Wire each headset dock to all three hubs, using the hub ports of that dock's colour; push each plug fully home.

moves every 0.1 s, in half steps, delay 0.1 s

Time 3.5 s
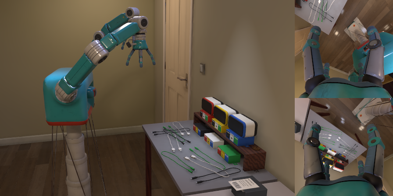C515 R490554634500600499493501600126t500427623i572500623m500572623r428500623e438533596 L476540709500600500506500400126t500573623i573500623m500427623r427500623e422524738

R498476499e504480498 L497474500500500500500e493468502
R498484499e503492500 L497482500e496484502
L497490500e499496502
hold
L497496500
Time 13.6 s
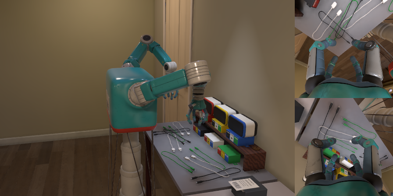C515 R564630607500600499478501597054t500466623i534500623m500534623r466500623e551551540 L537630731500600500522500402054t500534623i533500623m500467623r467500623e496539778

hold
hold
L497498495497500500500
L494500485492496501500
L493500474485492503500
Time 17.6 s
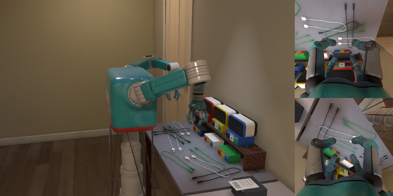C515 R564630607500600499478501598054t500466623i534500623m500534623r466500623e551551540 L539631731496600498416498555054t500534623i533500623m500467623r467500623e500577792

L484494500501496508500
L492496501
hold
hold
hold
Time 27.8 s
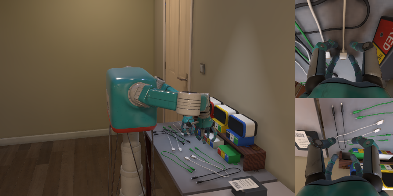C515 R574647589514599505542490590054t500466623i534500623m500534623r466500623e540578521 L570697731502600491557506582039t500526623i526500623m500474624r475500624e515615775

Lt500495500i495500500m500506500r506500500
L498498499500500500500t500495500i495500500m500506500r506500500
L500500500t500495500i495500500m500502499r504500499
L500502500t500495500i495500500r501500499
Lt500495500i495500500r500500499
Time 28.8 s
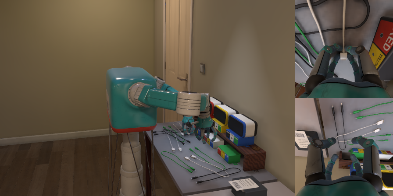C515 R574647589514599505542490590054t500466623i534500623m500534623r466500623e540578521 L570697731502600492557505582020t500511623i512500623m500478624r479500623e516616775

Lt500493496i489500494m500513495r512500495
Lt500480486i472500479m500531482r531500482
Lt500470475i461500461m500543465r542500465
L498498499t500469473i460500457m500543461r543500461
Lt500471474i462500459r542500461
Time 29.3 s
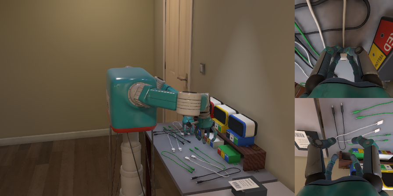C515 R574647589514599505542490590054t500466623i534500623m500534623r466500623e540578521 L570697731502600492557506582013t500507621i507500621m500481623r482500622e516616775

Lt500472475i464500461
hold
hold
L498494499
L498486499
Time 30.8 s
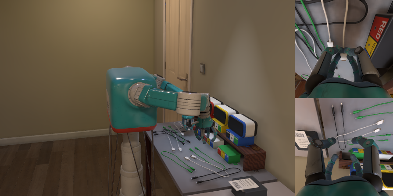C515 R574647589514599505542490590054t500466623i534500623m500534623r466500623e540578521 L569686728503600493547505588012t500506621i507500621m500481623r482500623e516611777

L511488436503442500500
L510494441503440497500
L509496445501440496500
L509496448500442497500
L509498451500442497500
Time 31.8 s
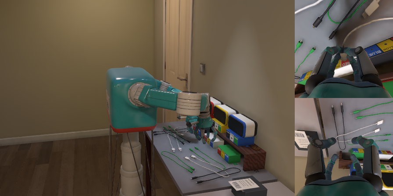C515 R574647589514599505542490590054t500466623i534500623m500534623r466500623e540578521 L575683698511599502442505582012t500506621i507500621m500481623r482500623e528620755

L514500439496442492500
L515504437496444492500
L524520445497454495500
L530536457498468496500
L528542479500484497500
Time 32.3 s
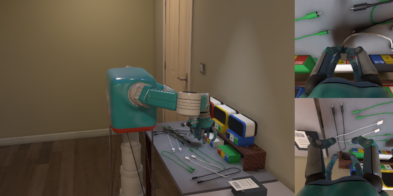C515 R574647589514599505542490590054t500466623i534500623m500534623r466500623e540578521 L580687683514599505411510545012t500506621i507500621m500481623r482500623e532626738

L523536498
L512520504
hold
hold
hold
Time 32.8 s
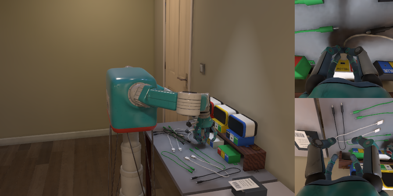C515 R574647589514599505542490590054t500466623i534500623m500534623r466500623e540578521 L584694682514599506410511541012t500506621i507500621m500481623r482500623e531628734

L507498503500498497500
L515498504
L516496503500498497500
L513496503
L510498503
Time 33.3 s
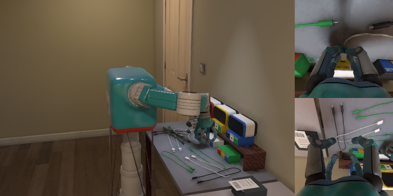C515 R574647589514599505542490590054t500466623i534500623m500534623r466500623e540578521 L588694683516599506409512540012t500506621i507500621m500481623r482500623e532627733

L509502502
L507502501
L506500499501502498500
L504500498501506498500
L504498498501510498500
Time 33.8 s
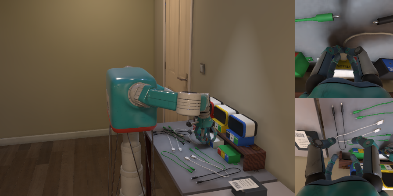C515 R574647589514599505542490590054t500466623i534500623m500534623r466500623e540578521 L589695683517598506410513542012t500506621i507500621m500481623r482500623e532627732

L504496501500516497500
L505492507501520496500
L509490508501514496500
L515490507502506494500
L521488506
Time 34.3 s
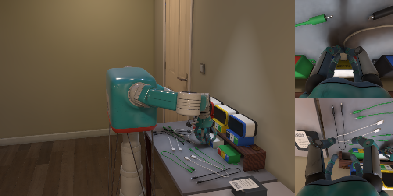C515 R574647589514599505542490590054t500466623i534500623m500534623r466500623e540578521 L590695684519598505416514552012t500506621i507500621m500481623r482500623e532627734

L526488509
L529488508
L529490508
L526492509500498500500
L525490507497500503500
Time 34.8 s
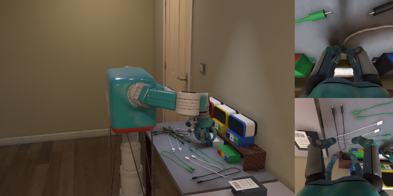C515 R573647589514599505542489590054t500466623i534500623m500534623r466500623e540578521 L591694684517598504415512552010t500505620i507500621m500482623r482500623e533626732

L518492507499500502500
L513492506
L512492504
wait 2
Rt500503500i495500499m500495499r505500499 L510492503t500477480i467500467m500539465r540500465
Rt500513496i480500494m500480494r520500494 L509492505t500495494i486500488m500522485r522500485
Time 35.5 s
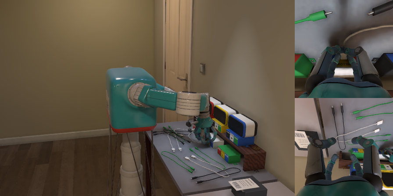C515 R574647589514599505542489590054t500466623i534500623m500534623r466500623e540578521 L591694684516599504415512552010t500505620i507500621m500482623r482500623e533626733

Rt500505499i493500498m500493498r507500498 L507492503t500519502i515500501m500496498r496500498
Rt500514495i480500492m500480492r520500492 L506492502t500524503i527500503m500485500r485500500
Rt500494502i509500503m500509503r491500503 L505492504t500530504i530500503m500482500r482500500
R500500503500498500500 L505492504t500517501i521500502m500482500r482500500
R502508523499492502500t500491503 Lt500506500i508500500m500483500r483500500
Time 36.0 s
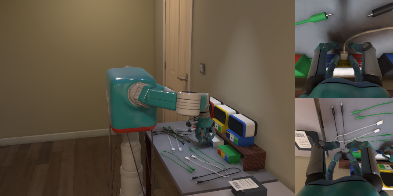C515 R574647589514599505542489590032t500475621i521500620m500521620r479500620e540578521 L590694684516599504415512552044t500532623i531500623m500474622r475500622e533626733

R505518545499484502500 Li501500500m500484500r484500500
R508528566497470500500 L512494507m500485501r485500501
R509534577496460502500 L511490506m500486501r485500501
R509536584495452503500 L509480508i499500500m500486501
R507536586495444503500 L508468506m500488501r487500501
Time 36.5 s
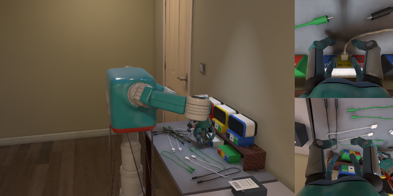C515 R575654605511599506518492598048t500469623i530500623m500530623r470500623e556589534 L589693683516599504415512552055t500534623i535500623m500466622r466500622e532626734

R507536583497442503500 L501452506r489500501e510476516
R507534580497442503500 L489442504m500491501r491500501e508474525
R507532578499442502500 L459450513m500497501r498500501e496486546
R503530575499442502500 L438454529499502502500m500506500r507500500
R502530574499442502500 L433456554m500510500r510500500
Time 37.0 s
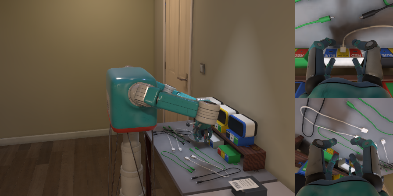C515 R577664627505600507465495593048t500469623i531500623m500531623r469500623e568599554 L584681686516599504415512552065t500534623i534500623m500456624r456500623e532622745

R503530575502442501500 L440456570502504501500
R505532576502442501500 L447458578502506501500m500506500r505500500
R507532578502442501500e517516578 L448456579499506502500
R504534583503442500500e511518584 L447456581499504502500
R505536586504444501500e505524586 L446456580500504503500
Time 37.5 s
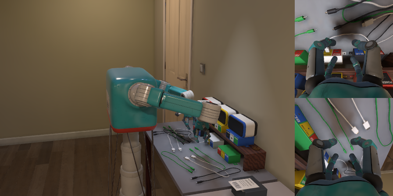C515 R578674648499600508421494561048t500469623i531500623m500531623r469500623e572605576 L569670706516599503418512556055t500534623i534500623m500466623r466500623e521617769

R505538579504452501500e500522582 L447456578500506503500
R504538568503462500500e495524573 L448456579500506503500
R502536545503476500500 L448456579500506500500
R499534523503486500500 L447456578500506500500
R499522507501492498500 L447456578
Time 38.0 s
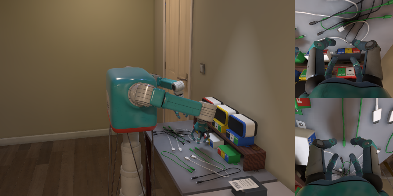C515 R579685666495599509405492530048t500469623i531500623m500531623r469500623e571611592 L554659728516599502421512560055t500534623i534500623m500466623r466500623e503606788

L450456578500504503500
L451460573
L457464566500502500500
L466468552500502500500
L473476540
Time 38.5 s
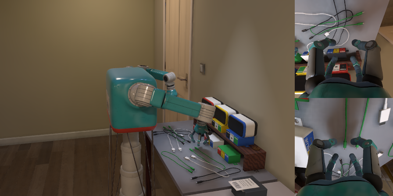C515 R579687666495599510404492527048t500469623i531500623m500531623r469500623e571612593 L542648747515599501423511562055t500534623i534500623m500466623r466500623e481591798

L485486521
hold
hold
R496508499500506500500t500504500i496500500m500496500r504500500
R490520500500510500500t500505500i495500500m500495500r505500500
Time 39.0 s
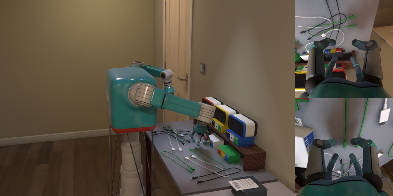C515 R579687666495599510404493528048t500469623i530500623m500531623r469500623e571612593 L539646751515599501423511563055t500534623i534500623m500466623r466500623e478589799

R490528500i495500500m500495500r505500500 L497498500
R497526500t500505500i495500500m500495500r505500500
R499524502t500505500i495500500m500495500r505500500
R500522500t500508497i488500495m500488495r512500495
R498514499t500502500i498500500m500498500r502500500
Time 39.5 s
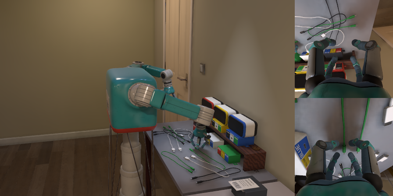C515 R578694666495599510405492531032t500477623i523500623m500523623r477500623e569617594 L539646751515599502423511563055t500534623i534500623m500466623r466500623e478589799

Rt500509497i487500495m500487495r513500495
Rt500497501i503500502m500503502r497500502
Rt500497501i504500502m500504502r496500502
Rt500495502
R498500499
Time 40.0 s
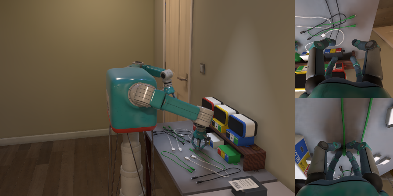C515 R578696666495599510405492531027t500479622i519500622m500519622r481500622e569617594 L539646751515599502423511563055t500534623i534500623m500466623r466500623e478589799

R498504499
R499506502
R499504502
R498504499
R498504499
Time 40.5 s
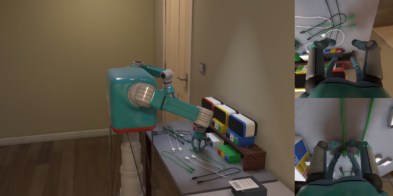C515 R578697666495599510405492531030t500478623i522500623m500522623r478500623e568618594 L539646751515599502423511563055t500534623i534500623m500466623r466500623e478589799

R498498499
hold
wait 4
Ri499500500m500499500r501500500
R499500502t500504500i495500500m500495500r505500500
R499502502
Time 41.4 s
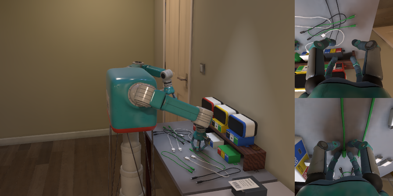C515 R578698666495599510405493531028t500479623i520500623m500521623r479500623e568618595 L539646751515599502423511563055t500534623i534500623m500466623r466500623e478589799

Rt500504500i495500500m500495500r505500500
R497502500t500504500i495500500m500495500r505500500
Rt500504500i495500500m500495500r505500500
R497502500500500503500t500504500i495500500m500494500r505500500
Rt500504500i495500500m500499499r501500499
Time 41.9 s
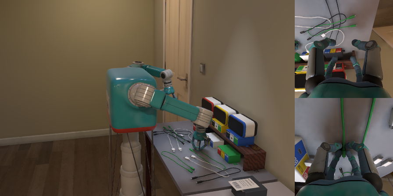C515 R578698667495599510405492531014t500486623i512500623m500514624r486500624e568618595 L539646751515599502423511563055t500534623i534500623m500466623r466500623e478589799

R497502500t500504500i495500500m500500499r500500499
Rt500504500i495500500
R497500500t500504498i492500496m500490496r510500496
Rt500517489i474500481m500471482r529500482
Rt500528477i462500462m500459464r541500464
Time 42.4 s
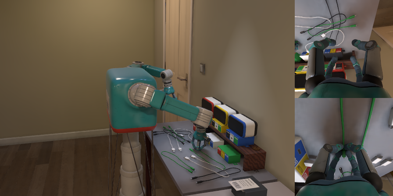C515 R578698667494599510405492531009t500490622i509500623m500512623r487500623e568619595 L539646751515599502423511563055t500534623i534500623m500466623r466500623e478589799

Ri464500464m500462465
Ri465500464m500462464r539500464
Ri464500463m500461462r539500462
R498498499i464500462m500461461r540500461
R498496499t500524479i463500461m500460460r540500460
R500490500t500525478i463500459m500460458r541500458
R500482500
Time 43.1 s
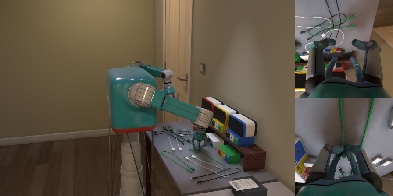C515 R578697666494599510405491531004t500494620i507500621m500512622r488500623e568618595 L539646751515599502423511563055t500534623i534500623m500466623r466500623e478589799

R500460500501502498500
R499440494498508499500
R505440475497530500500
R511454455496550499500
R516472446497560497500
